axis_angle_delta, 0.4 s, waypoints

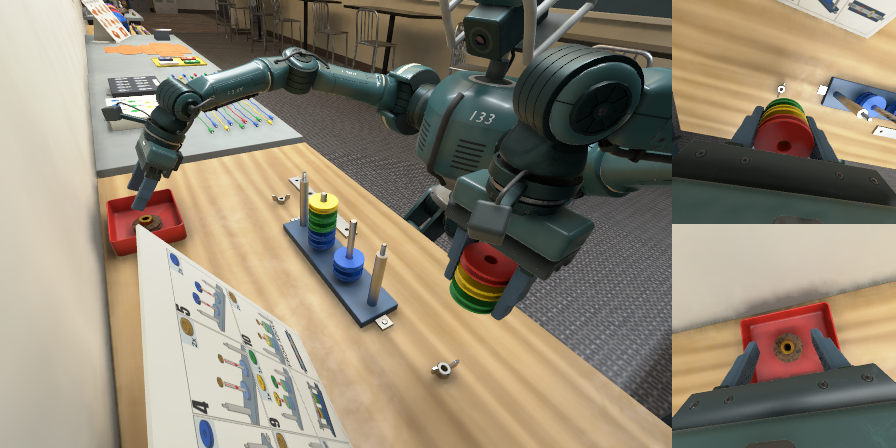R 745 -232 86, 56 0 -83, 0 -100 0, 72. L 436 320 185, -1 1 -100, 0 -100 -1, 56. Base. Camera 717 428 445, -46 -65 -60, -84 54 7

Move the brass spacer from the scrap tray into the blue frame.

right position: -0.1 0.2 -2.6; rotation: 0.00 0.00 1.00 0.5; gripper: 5.2
left position: 0.0 0.0 0.1; gripper: 4.6
base: 0.0 0.0 0.0
